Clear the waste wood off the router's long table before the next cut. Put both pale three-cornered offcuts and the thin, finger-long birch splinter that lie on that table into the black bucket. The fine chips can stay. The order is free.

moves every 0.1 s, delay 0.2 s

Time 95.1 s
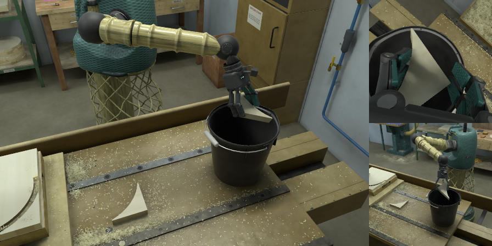C539 R557680491533589469431500428077e420618531

R498550497511501510500
R500549501510501509500
R501545505507500507500
R501544506504500505500
R500544505503500503500
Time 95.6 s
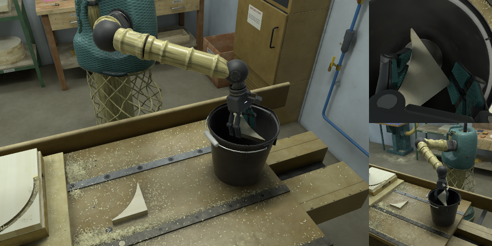C539 R556703490517597485430501429077e430625531

R500544503502500502500
R499545501502500502500
R498543500502500501500
R499537501502500501500
R500527502
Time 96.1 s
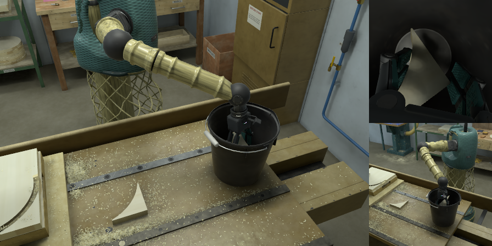C539 R556730492511599490430500429077e439636529

R501519503
R500512502
R499506501500500500521
R499503501
R500500501
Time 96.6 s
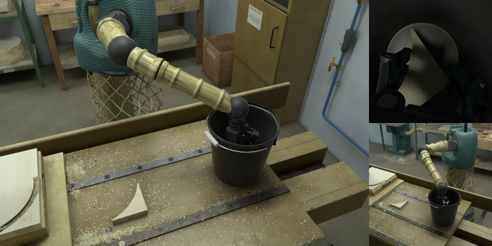C539 R556740492510599491430501429077e442640529

hold
hold
hold
hold
hold
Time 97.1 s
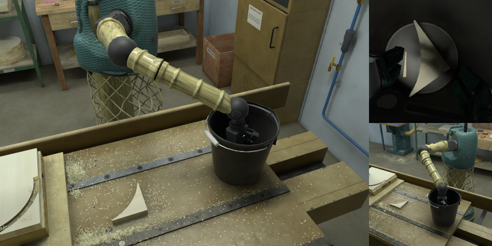C539 R556741492510599491430501429098e442641529

hold
R500498500
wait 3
R500493501
R500486500499500499500
R500474500498500498500
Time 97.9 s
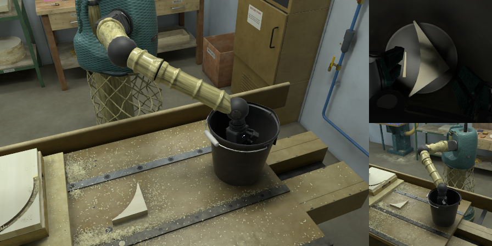C539 R556740492510599491430501429098e441640529

R501463500497500498500
R502453499497500498500
R502448499497500497500
R501446499496500496500
R500446499494500495500
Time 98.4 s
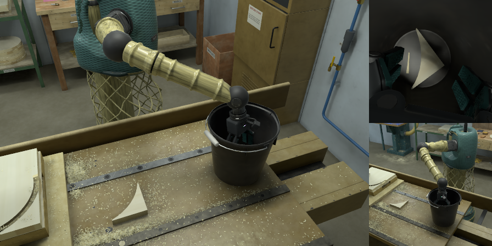C539 R557722491514598487430500429098e436632530

R498447499492500493500
R495448500491501491500
R487451497490502491500
R480457494490504491500
R472466490490507491500
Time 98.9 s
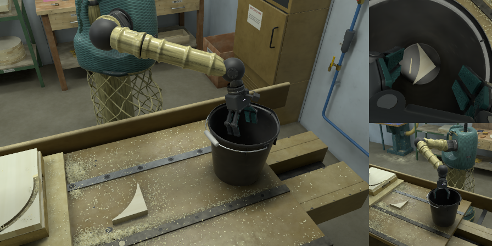C539 R555694490527593474429500429098e421621530

R464476485490509491503
R457485482491511493500
R453493480492512494504
R452499480491512495500
R452503480491512495505
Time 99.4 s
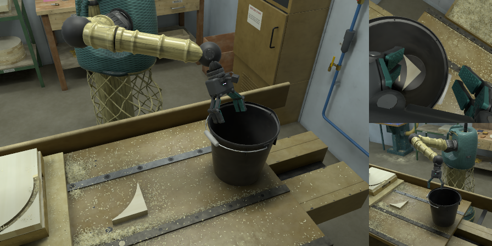C539 R537680482535581453419501441098e396624528

R451506479491513496500
R452510479491514496505
R453514480491514497500e468544496
R454518481492515498500e473551496
R455521481495516499500e479544498
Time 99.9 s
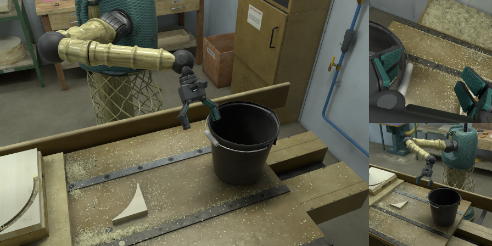C539 R511683470529569434408501461105e374642525

R456525482497518500503
R458527484498518501500
R460531485499519502500
R462534486500519501500
R464536488500518501500
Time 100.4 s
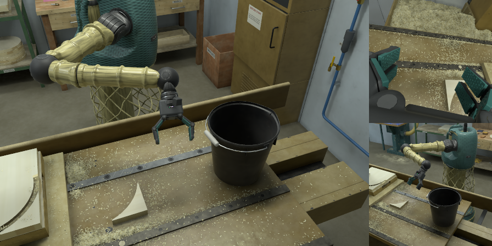C539 R488696459509564423401501490108e365660525

R466538489500518501500
R469539490500518501504
R472540491500516501500
R476541491500514501500
R479542491500511501500
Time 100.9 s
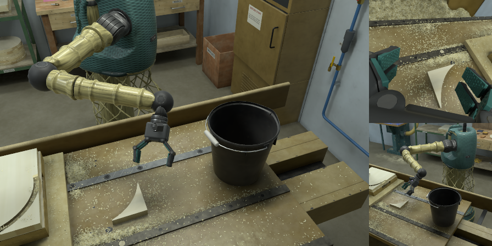C539 R469717451483564425403501523112e365663525

R484540492500508500500
R489536493500504500500
R492529494
R495521497
R498513500
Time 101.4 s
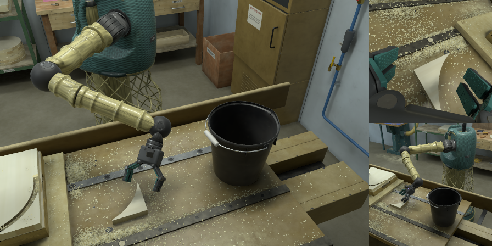C539 R460737445471564428407500537112e369660524

R500505501
hold
hold
R501499503
hold
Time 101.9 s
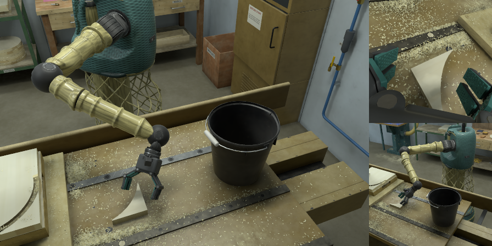C539 R459744443472564428407500537112e370660524

hold
hold
R501501502
R501501502
hold
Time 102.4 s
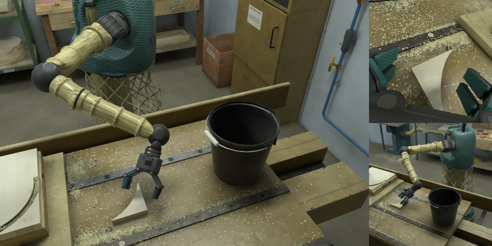C539 R459743444472564428407500537112e371660523

hold
hold
R499503500
R498507498
R497512495
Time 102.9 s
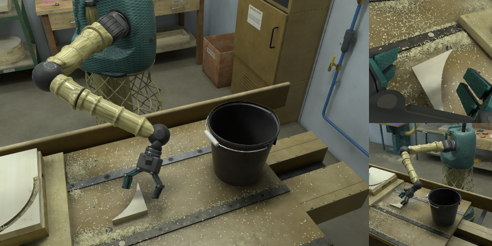C539 R459743444472564428407500537112e371659523

R497515493501501500500
R496518492
R497519493
R496517494
R497513496
